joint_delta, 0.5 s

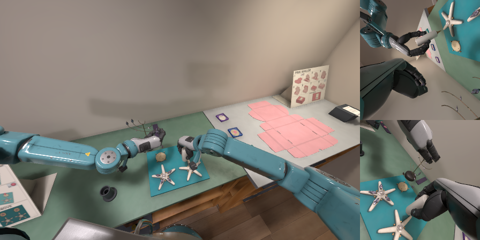R joints 56 20 -74 106 37 -65 33, 418 44 148, -1 5 -100, 67 74 2, 21, tips 15 27 125, 21 64 126, 4 63 125. L joints 78 64 -118 131 -44 -46 39, 461 183 224, 94 11 -34, -15 99 -8, 8, tips 15 -36 124, 21 -58 126, 4 -59 126. Torso joints 368. Base. Head 10 44. Camera 129 14 648, 71 13 -70, 18 -98 0

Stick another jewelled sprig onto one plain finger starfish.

R515654560574537468538485t501508498i500494498m499499500 L511274560502847354460498t500499500i500500500m500501499 T501 B500500500
